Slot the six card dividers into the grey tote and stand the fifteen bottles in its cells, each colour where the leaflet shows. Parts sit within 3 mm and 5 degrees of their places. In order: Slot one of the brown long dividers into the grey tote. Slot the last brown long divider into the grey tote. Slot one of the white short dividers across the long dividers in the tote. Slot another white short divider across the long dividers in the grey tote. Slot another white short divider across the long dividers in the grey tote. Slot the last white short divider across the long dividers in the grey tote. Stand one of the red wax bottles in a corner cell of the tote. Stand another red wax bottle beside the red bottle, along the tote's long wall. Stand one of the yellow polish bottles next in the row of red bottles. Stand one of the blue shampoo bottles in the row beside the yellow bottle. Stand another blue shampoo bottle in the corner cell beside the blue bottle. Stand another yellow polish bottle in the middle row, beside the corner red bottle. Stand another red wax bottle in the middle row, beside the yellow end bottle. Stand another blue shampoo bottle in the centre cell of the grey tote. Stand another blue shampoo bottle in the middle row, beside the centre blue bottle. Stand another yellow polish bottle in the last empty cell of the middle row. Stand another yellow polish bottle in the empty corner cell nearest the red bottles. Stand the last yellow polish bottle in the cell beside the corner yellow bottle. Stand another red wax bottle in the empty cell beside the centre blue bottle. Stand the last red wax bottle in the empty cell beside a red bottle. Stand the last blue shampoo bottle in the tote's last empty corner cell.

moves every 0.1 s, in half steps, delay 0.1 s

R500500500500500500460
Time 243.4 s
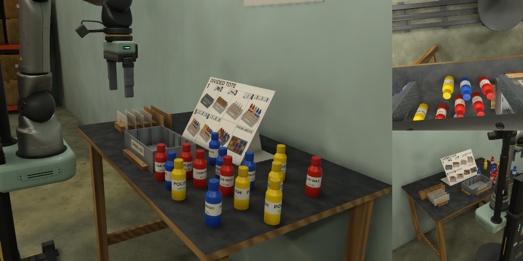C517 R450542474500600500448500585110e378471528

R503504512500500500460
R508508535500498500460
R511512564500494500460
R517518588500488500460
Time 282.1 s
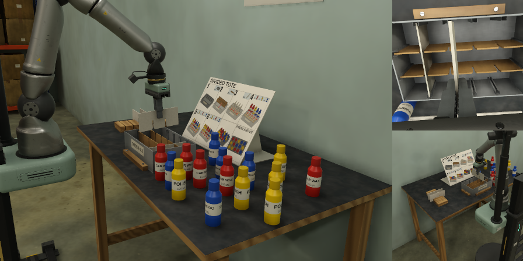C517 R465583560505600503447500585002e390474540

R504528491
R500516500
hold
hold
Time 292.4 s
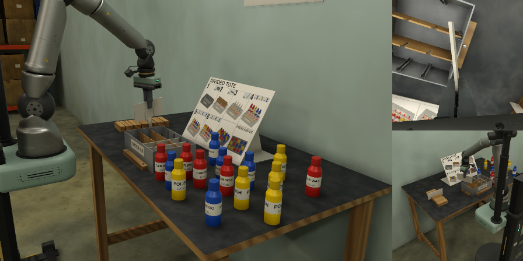C517 R451580596503600504421500561002e387474547

R525500423500536500500
R529504421502534499500
R526516428502526499500
R519526439500518500500
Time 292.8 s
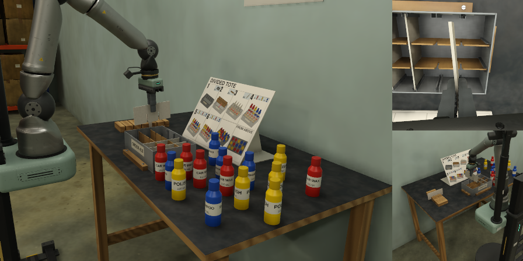C517 R457580579505600504441500581002e385473543

R511530465
R504528488
R502518499
hold
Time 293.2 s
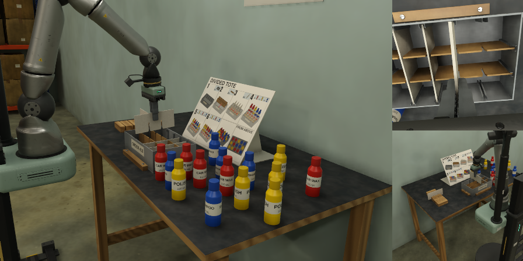C517 R459586570505600503448500585002e388473543

hold
hold
R499510503
R499522503
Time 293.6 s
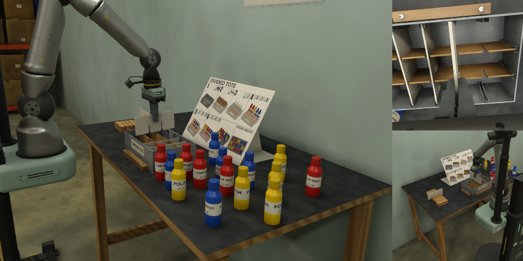C517 R459587570505600503447500585002e389474543

R498522501
R496514498
R496510498
R499512498
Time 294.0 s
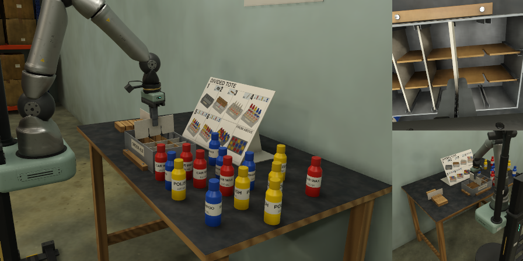C517 R459591570505600503447500585002e391474543

R503518501498500504500
R503524501496500505500
R504532502496500505500
R501538502496500505500
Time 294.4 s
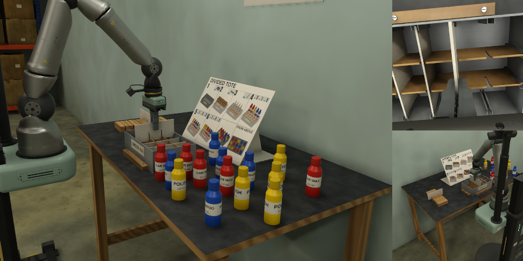C517 R459595570502600501447500585002e395475544

R501546502498500504500
R500548500
R500542500
R500534500
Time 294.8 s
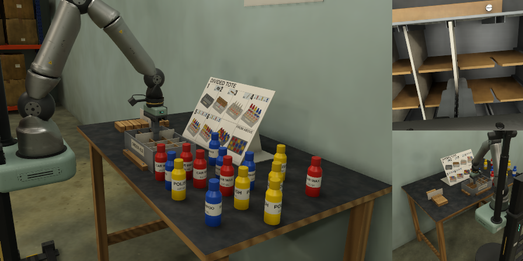C517 R459606570500600500447500585002e403479547

R500522500
R500512500
hold
hold
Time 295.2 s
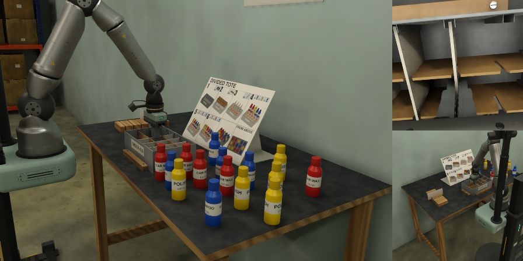C517 R459610570501600500447500585002e407481548

hold
R500502500500502500520
hold
hold
hold
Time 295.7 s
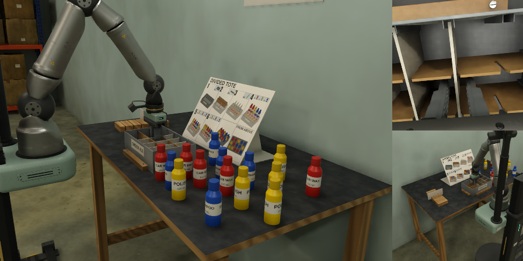C517 R459610570501600500448500586022e407481548

R500488500
R501466502
R500440507500498500500
R495418515
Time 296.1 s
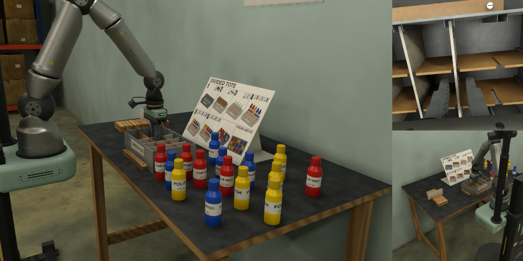C517 R460603571501600500448500585022e402478547

R491414531498494501500
R487424551498486501500
R485448566501478502500
R483474572501472502500
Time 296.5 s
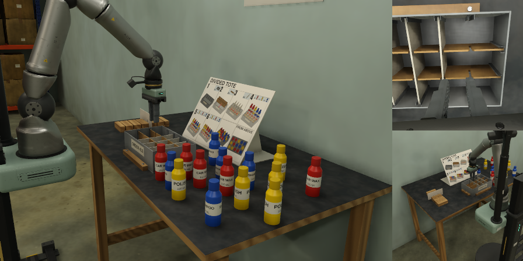C517 R457586581500600500439500579022e392475547

R484490576500468500500
R484500576500464500500
R483502574500464500500e521508515
R482504573500464500500
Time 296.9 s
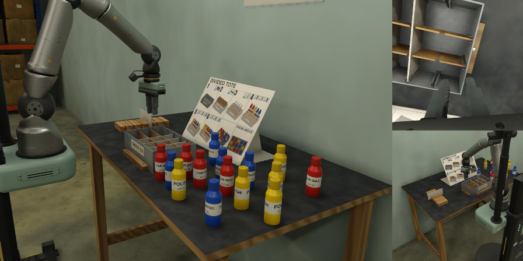C517 R453585596500600500422500563022e394476550

R483504572500464500500
R483504574501464502500
R483504574501464502500
R482502573502464499500
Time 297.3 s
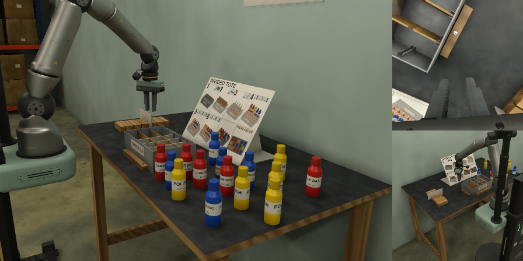C517 R449586615499600500407500536022e400479556

R482502573502464499500
R483502574500464500500
R484502573500466500500
R483502574500464500500
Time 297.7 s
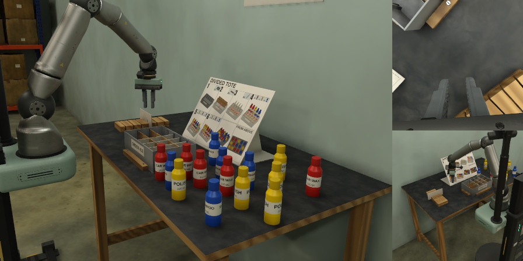C517 R446586629500600500401500512022e403482562

R483504572502464499500
R482504573502464499500
R483502574500464500500
R483504574500464500500
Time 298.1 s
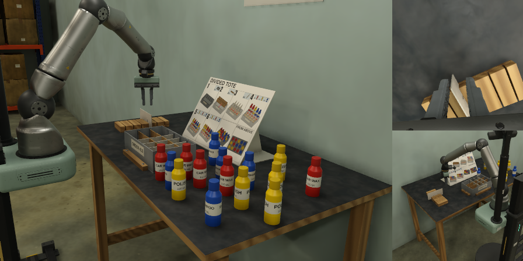C517 R441587645500600500401500484022e408487570

R483506574500466500500
R482508577500468500500
R482518577501472502500
R484530569502480499500
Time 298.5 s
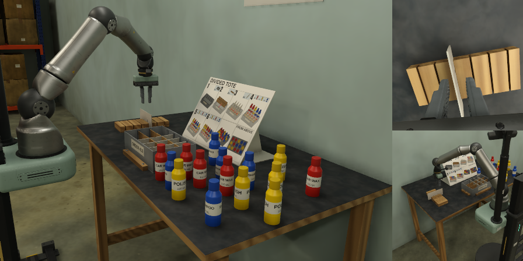C517 R437589665499600499410499457022e413498584

R488536550502488499500
R494534525
R499522506
R500508500
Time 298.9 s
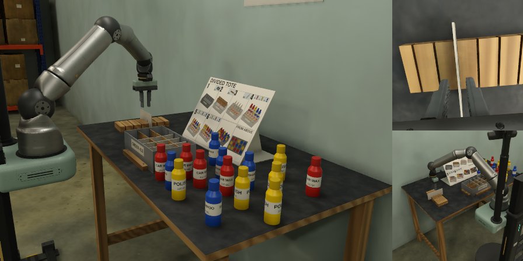C517 R435596671500600500412500452022e414504590

R500502500
hold
hold
R499518498
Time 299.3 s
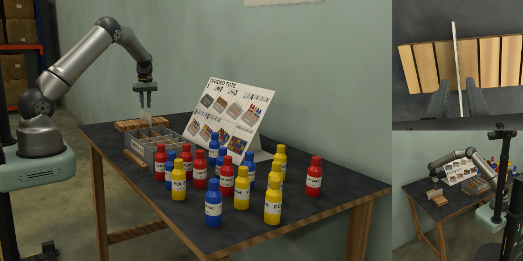C517 R435597672500600500412500452022e414504590

R499536498
R500548500500498500500
R499548498
R500536500
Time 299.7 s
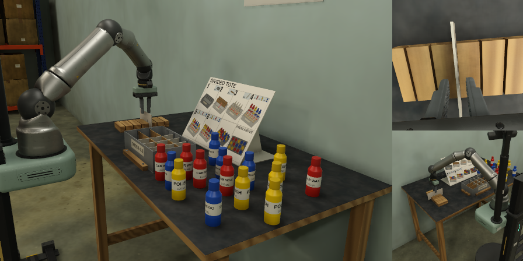C517 R435606671500600500412500452022e416507592

R500520500
R500508500
hold
R500500500500500500478
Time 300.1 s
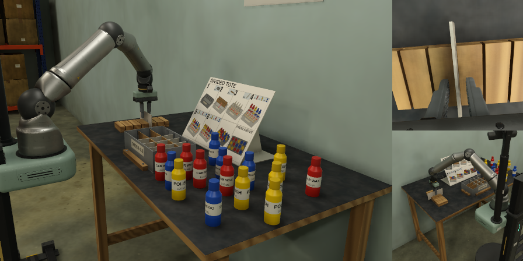C517 R435609671500600500412500452022e416508593

hold
hold
hold
R500496500
R500478500
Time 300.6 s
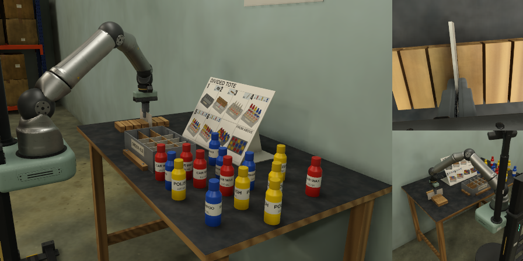C517 R435609671500600500412500452002e416508593

R500456496500502500500
R503438479500506500500
R509432457500510500500
R513442438500520500500
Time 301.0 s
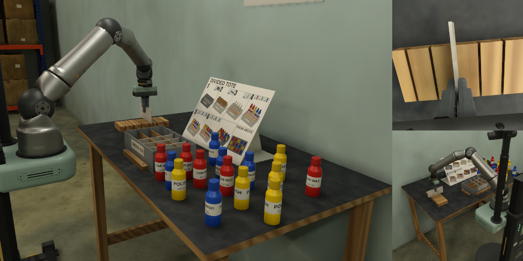C517 R436598668500600500411500454002e413501587

R513456430500528500500
R512468429500534500500
R513474430502536499500
R513480433502536499500
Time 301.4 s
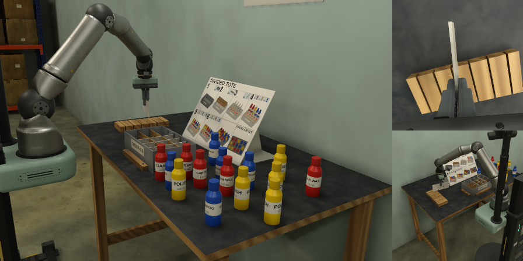C517 R439589653501600501403501476002e408490574

R513482433501538502500
R513484433501538502500
R513486433500536500500
R513488433500536500500
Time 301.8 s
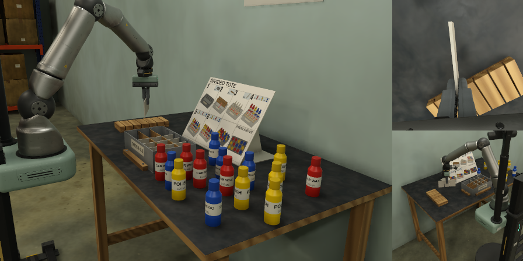C517 R441585639501600502400501501002e404484567

R514488432502536499500
R514488432502536499500
R513488433500538500500
R513490433500538500500
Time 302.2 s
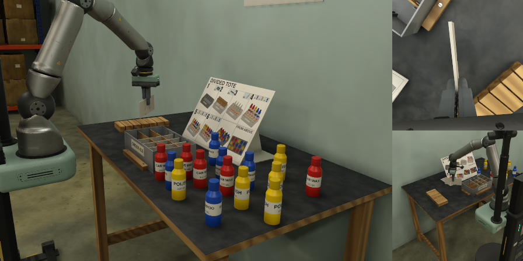C517 R445582623502600503405501532002e396478557

R513490433502536499500
R513492433502536499500
R513494433500536500500
R514494432501536502500
